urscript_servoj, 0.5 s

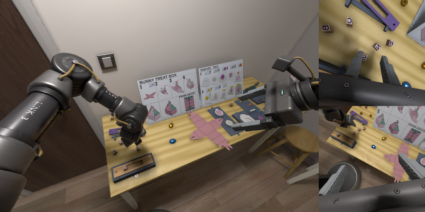R joints -21 127 38 143 -32 10 -68, 407 -215 445, 36 50 -79, 90 -42 15, 110. L joints 94 9 -129 114 -66 -31 58, 489 164 107, 38 14 -91, 66 -74 15, 38. Torso joints 824. Base. Camera 131 6 723, 71 5 -70, 7 -100 0
servoj([-0.3585, 2.2219, 0.6623, 2.4956, -0.5557, 0.1662, -1.1838]) # right
rq_move(0) # right
servoj([1.6418, 0.1590, -2.2551, 1.9842, -1.1575, -0.5377, 1.0120]) # left
rq_move(167) # left
set_torso([0.824])
set_base([0.000, 0.000, 0.0000])

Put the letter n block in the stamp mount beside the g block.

servoj([-0.3618, 2.2207, 0.6674, 2.4956, -0.5587, 0.1657, -1.1830]) # right
servoj([1.5434, 0.2109, -2.2100, 1.8643, -1.0999, -0.6709, 0.4505]) # left
set_base([0.000, 0.000, -0.0002])
